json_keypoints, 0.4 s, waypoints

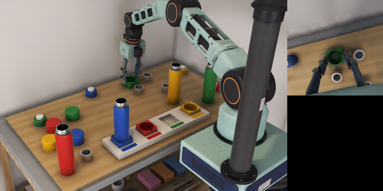R 724 -120 51, 11 0 -99, 1 -100 0, 59. Base. Camera -491 762 864, 67 -53 -52, -61 -79 1
{"arm": {"points": [711.6, -120.1, 170.8, 723.9, -81.0, 51.4, 724.7, -159.6, 51.5]}, "base": [0.0, 0.0, 0.000]}

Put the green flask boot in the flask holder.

{"arm": {"points": [700.4, -119.6, 222.8, 707.6, -83.1, 103.6, 716.2, -151.3, 103.1]}, "base": [-0.1, 0.0, 0.000]}
